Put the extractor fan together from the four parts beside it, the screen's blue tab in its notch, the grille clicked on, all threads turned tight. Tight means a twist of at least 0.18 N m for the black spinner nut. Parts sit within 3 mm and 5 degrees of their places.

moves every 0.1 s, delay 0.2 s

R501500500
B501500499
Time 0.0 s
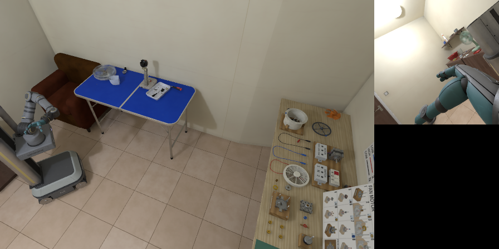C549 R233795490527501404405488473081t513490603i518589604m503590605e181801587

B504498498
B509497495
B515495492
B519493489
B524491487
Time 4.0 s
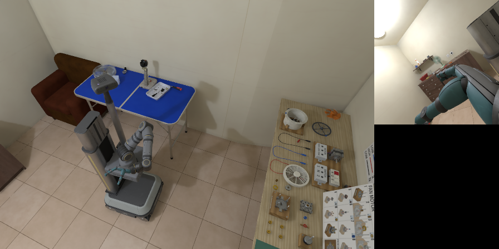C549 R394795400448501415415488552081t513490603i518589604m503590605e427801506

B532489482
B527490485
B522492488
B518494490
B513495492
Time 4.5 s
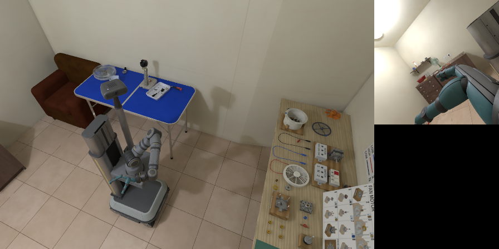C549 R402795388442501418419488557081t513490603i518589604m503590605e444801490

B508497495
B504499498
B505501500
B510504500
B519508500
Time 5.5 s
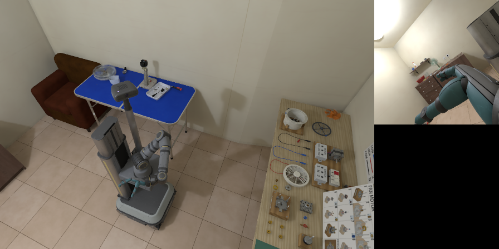C549 R419795384441501419420488559081t513490603i518589604m503590605e461801485

B560523500
B563525500
B566526500
B567526499
B568525499
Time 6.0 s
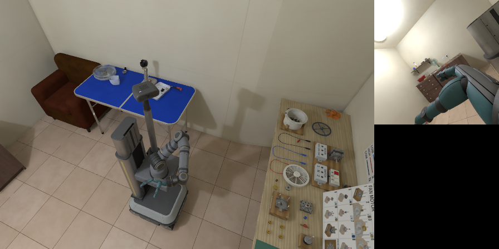C549 R452795384441501419420488559081t513490603i518589604m503590605e493801484

B567525500
B565525500
B561524500
B557522500
B552520500
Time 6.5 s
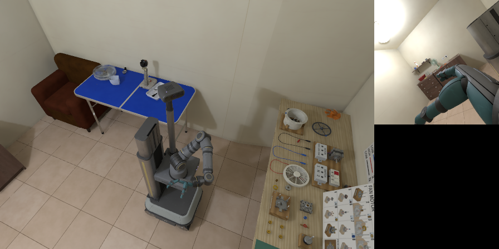C549 R489795383441501420420488559081t513490603i518589604m503590605e530801484

B546518500
B540515500
B532512500
B524509499
B515506499
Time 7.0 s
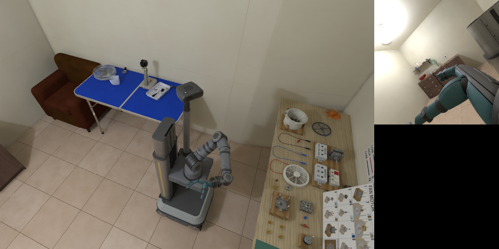C549 R516795383441501420420488559081t513490603i518589604m503590605e559801484

hold
B502504501
B503509501
B506517500
B508525500
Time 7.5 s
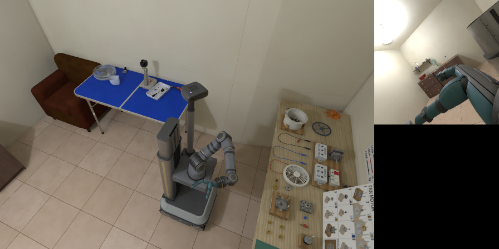C549 R522795384441501420420488559081t513490603i518589604m503590605e566801484

B510532501
B512538501
B514544501
B516550501
B517556501
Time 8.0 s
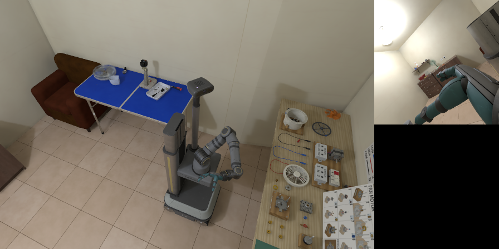C549 R533795396441501419420488559081t513490603i518589604m503590605e576801495

B519560501
B520564501
B521566501
B521569501
B522570501
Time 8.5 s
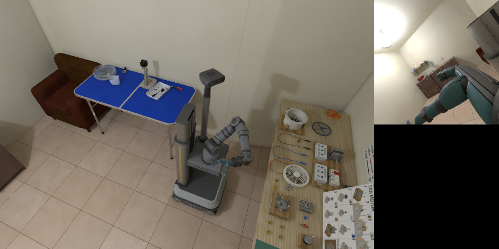C549 R553795422441501419420488558081t513490603i518589604m503590605e595801519

B522571501
B522570501
B522569501
B522568501
B521565501
